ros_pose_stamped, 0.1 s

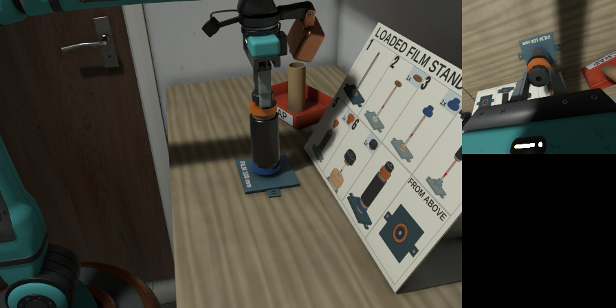R 578 -56 1039, 0 0 -100, 9 100 0, 38. Camera 384 -800 1391, 14 84 -53, 97 -21 -8
pose: {position: {x: 0.5785, y: -0.0558, z: 1.0388}, orientation: {x: -0.043, y: -0.999, z: -0.001, w: 0.001}}
gripper: {position: 0.0379}

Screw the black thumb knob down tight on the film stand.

pose: {position: {x: 0.5786, y: -0.0557, z: 1.0388}, orientation: {x: -0.349, y: -0.937, z: -0.002, w: 0.001}}
gripper: {position: 0.0220}
